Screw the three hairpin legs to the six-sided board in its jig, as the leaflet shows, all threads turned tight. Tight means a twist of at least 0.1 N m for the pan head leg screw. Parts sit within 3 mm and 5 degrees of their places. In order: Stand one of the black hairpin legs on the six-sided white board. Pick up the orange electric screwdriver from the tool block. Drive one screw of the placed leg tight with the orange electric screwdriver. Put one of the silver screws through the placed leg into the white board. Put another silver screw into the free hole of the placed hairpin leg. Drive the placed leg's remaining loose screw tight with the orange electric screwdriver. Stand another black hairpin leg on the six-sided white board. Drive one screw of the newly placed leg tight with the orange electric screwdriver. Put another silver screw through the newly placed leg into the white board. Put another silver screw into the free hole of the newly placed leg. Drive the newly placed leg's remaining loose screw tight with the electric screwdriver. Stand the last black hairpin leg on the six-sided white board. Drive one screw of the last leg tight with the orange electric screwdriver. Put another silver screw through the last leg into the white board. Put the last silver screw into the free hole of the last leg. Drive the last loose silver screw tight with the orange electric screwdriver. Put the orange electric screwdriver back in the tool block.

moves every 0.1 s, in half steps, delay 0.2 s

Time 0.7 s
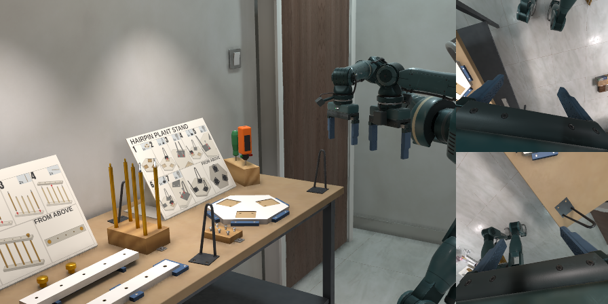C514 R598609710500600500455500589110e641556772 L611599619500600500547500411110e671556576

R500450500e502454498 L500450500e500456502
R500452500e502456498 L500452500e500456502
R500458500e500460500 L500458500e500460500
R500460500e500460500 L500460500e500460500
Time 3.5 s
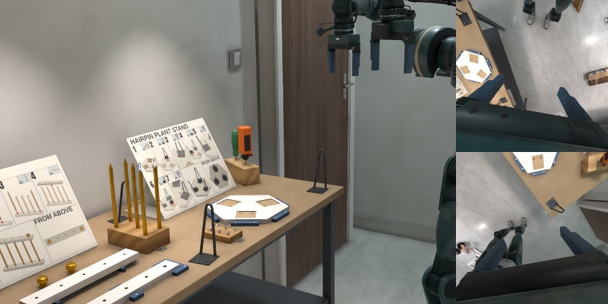C514 R598553710500600500455500589110e641500772 L611543620499600500547500411110e671500576

hold
L500498500 B501501499
B506502495
B513505489
B521508483
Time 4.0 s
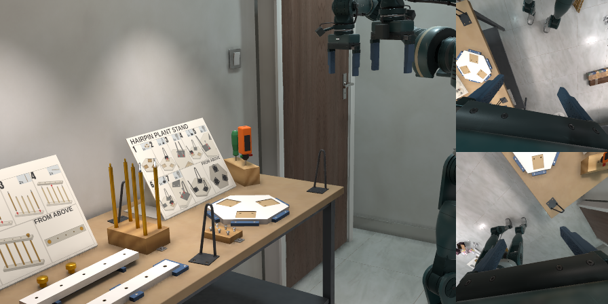C514 R598553710500600500455500589110e641500772 L611543619500600500546500411110e671500576

B528510477
B535513471
B541515466
B546517462
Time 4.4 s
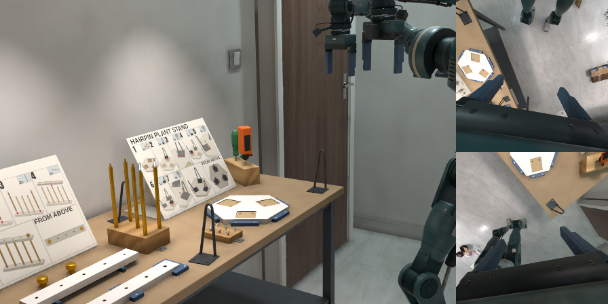C514 R594553709500600500459500591110e640500769 L602543618499600500542500409110e660500572

B551518458
B556519454
B560520450
B563522448
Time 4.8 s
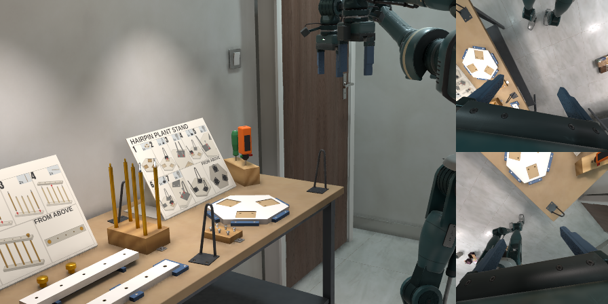C514 R585553707500600500470500595110e637500761 L583543615499600500531500405110e635500563

B566523446
B567523445
B567522445
B567522445
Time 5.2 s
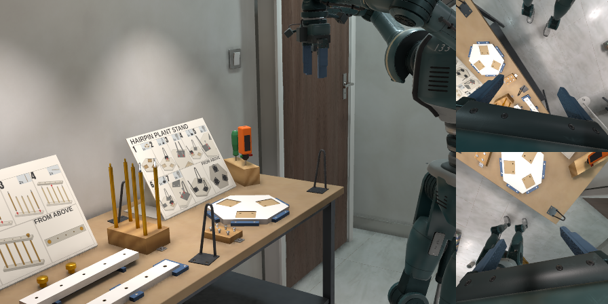C514 R572553705500600500485500599110e632500751 L555543616499600500516500401110e598500556

B566522446
B564522446
B561521449
B557520453
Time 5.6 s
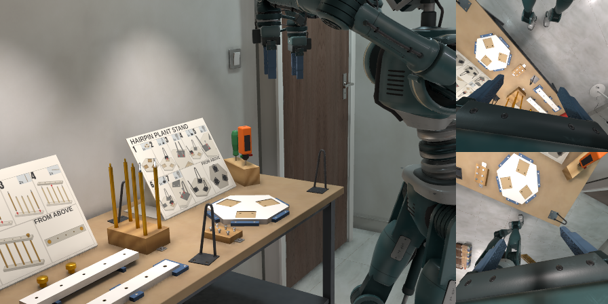C514 R558553707500600500502500600110e625500742 L526543621499600500499500400110e559500555

B553519456
B549517459
B543515464
B537513469
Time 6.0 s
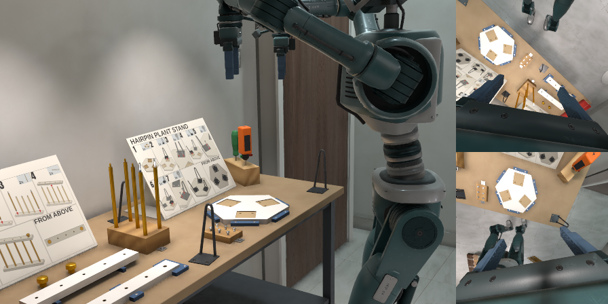C514 R546553710500600500516500599110e617500734 L502543630500600500485500401110e525500559

B530512475
B523509481
B516506486
B509503493
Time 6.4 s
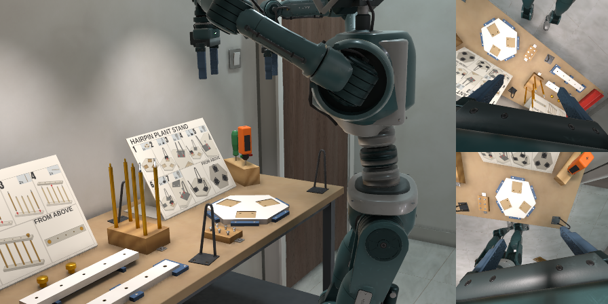C514 R538553713500600500526500597110e612500730 L487543637500600500475500403110e503500565

hold
hold
hold
hold
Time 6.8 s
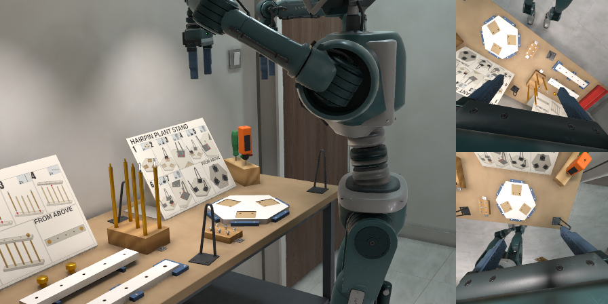C514 R536553714500600500528500596110e610500730 L483543640500600500473500404110e497500567

hold
hold
hold
R513516509500506500460
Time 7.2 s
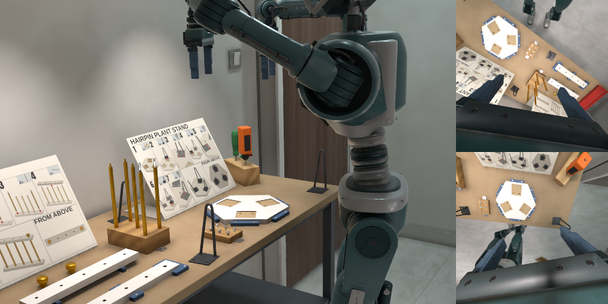C514 R536553714500600500528500596110e610500730 L483543640500600500473500404110e497500567

R526532519500516500460
R533542526502536500460
R536544528504552498460e539526503
R535542526504562498460e533508492
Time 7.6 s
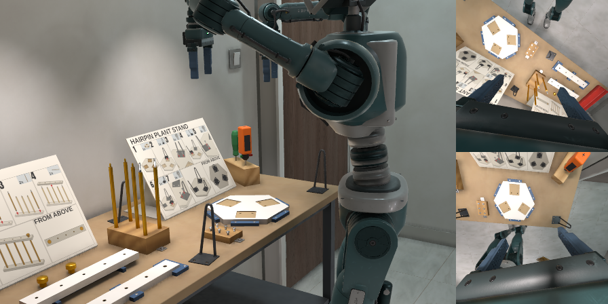C514 R539556716500600500534500594096e613504731 L483543639500600500473500404110e497500567

R531538522502562498461e531494486
R531536521502564498500
R531534522502564498500
R531534522502564496500
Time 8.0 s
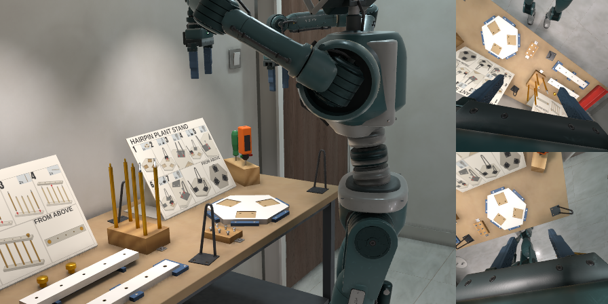C514 R547565722501600501570498571060e620507730 L483543640500600500473500404110e497500567

R531536521502564496500
R531536521502562498500
R531534521502562498500
R531534521500562496500e504478483
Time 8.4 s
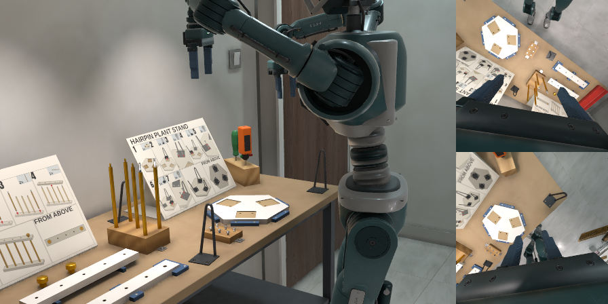C514 R553573727504600501595495529039e624503726 L483543640500600500473500404110e497500567

R531534521500562496500
R529534521500564496500
R529536521500564496500
R530536519500562498500
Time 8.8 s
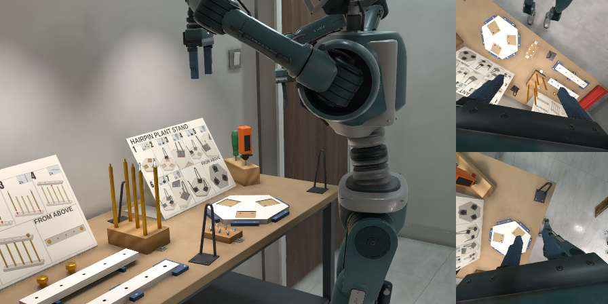C514 R560581731507600498598493483039e626499723 L483543640500600500473500404110e497500567

R530536519500564498500
R528534519498564498500
R529536521498564496500
R529536521498562496500
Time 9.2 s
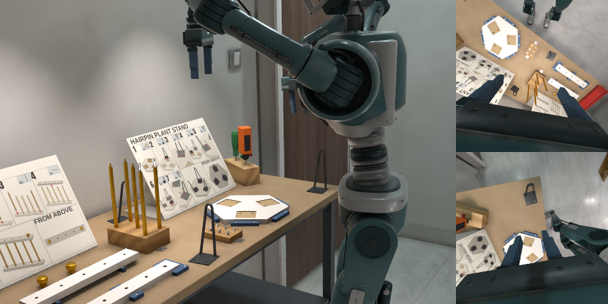C514 R566589736507600495578491438039e625497722 L483543640499600500473500404110e497500567

R526534519498562498500
R526534519498562498500
R528534519498562498500
R527536521498562498500
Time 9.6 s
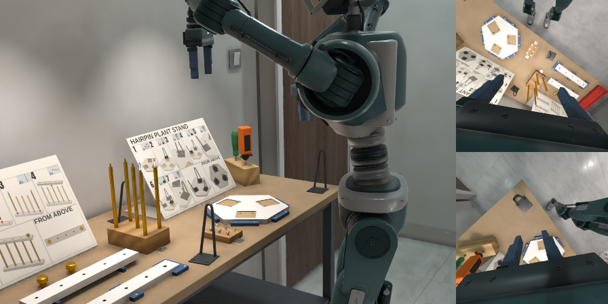C514 R573596741505599490540489409039e625497722 L483543640499600500473500404110e497500567

R527536521498564500500
R527536521498564500500
R529536521498562500500
R533544524496560500500
